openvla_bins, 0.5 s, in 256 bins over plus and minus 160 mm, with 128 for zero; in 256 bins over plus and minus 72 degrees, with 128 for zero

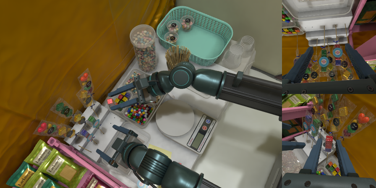R -87 22 702, -84 31 44, -23 -94 24, 33. L -105 147 707, -57 -9 82, -53 80 -28, 80. Camera 843, -12 -40 -91

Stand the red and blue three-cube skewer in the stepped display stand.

117 131 129 112 137 142 88 128 128 128 128 128 128 255
